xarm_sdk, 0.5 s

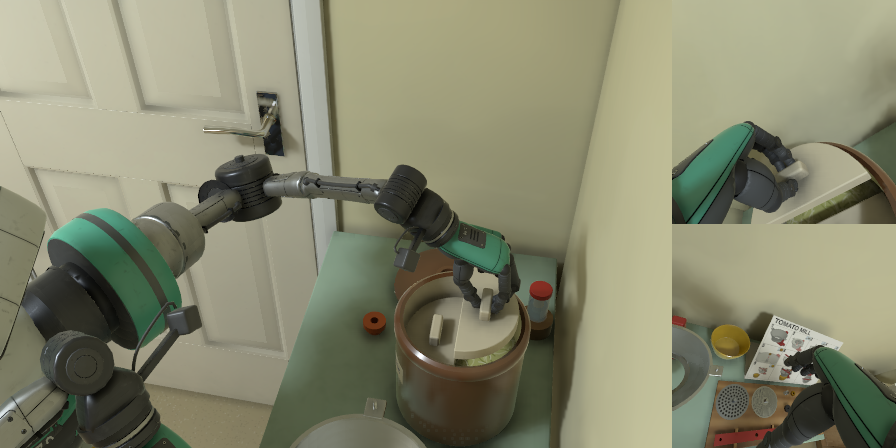R 430 38 395, 0 0 -100, 100 0 0, 96, tips 15 -12 123, 21 106 124, 4 106 125, -13 107 122, -28 104 102. L 429 565 249, 13 7 -99, -87 -47 -15, 11, tips 15 -31 124, 24 -57 126, 7 -58 125, -10 -43 56, -22 -42 51. Base. Camera 774 -119 1109, -50 54 -68, 76 64 -5
right.set_servo_cartesian([430.1, 38.5, 395.0, -179.9, 0.1, 90.0])
right.set_gripper_position(850)
right.move_thumb(14.9, -12.0, 123.1)
right.move_index(21.1, 105.6, 124.2)
right.move_middle(3.9, 106.3, 125.3)
right.move_ring(-12.6, 106.7, 121.6)
right.move_little(-28.2, 104.3, 102.2)
left.set_servo_cartesian([428.7, 564.8, 249.1, -171.5, -0.2, -61.8])
left.set_gripper_position(96)
left.move_thumb(15.0, -31.4, 124.2)
left.move_index(24.3, -56.8, 125.6)
left.move_middle(7.0, -57.8, 125.5)
left.move_ring(-10.1, -43.4, 55.5)
left.move_little(-21.8, -41.6, 50.7)
base.move(0.0, 0.0, 0.0)

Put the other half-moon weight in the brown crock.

right.set_servo_cartesian([429.1, 37.6, 395.5, -180.0, 0.0, 90.0])
left.set_servo_cartesian([431.4, 565.8, 202.4, -171.2, -0.2, -61.5])
left.set_gripper_position(0)
left.move_thumb(17.3, -52.1, 116.9)
left.move_index(21.9, -46.3, 121.6)
left.move_middle(6.0, -48.7, 121.3)
left.move_ring(-10.4, -42.8, 55.6)
left.move_little(-21.4, -41.6, 50.7)
base.move(0.1, 0.0, 0.0)
